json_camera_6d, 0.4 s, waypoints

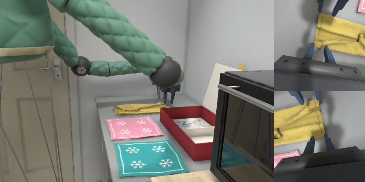R 187 62 1452, -5 91 42, 98 -4 21, 32. L 163 32 1560, 6 100 -6, -98 4 -21, 32. Base. Camera 506, 1 -97 -26
{"right": {"position": [0.187, 0.062, 1.452], "rotation": [-0.207, -0.419, 0.884, 0.977, -0.040, 0.209], "gripper": 0.032}, "left": {"position": [0.163, 0.032, 1.560], "rotation": [0.204, -0.071, -0.976, -0.977, 0.042, -0.207], "gripper": 0.032}, "base": [0.000, 0.000, 0.000]}

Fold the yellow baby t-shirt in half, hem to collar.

{"right": {"position": [0.152, 0.047, 1.504], "rotation": [-0.212, -0.419, 0.883, 0.976, -0.043, 0.214], "gripper": 0.032}, "left": {"position": [0.119, 0.018, 1.611], "rotation": [0.211, -0.073, -0.975, -0.976, 0.044, -0.214], "gripper": 0.032}, "base": [0.001, -0.002, -0.068]}
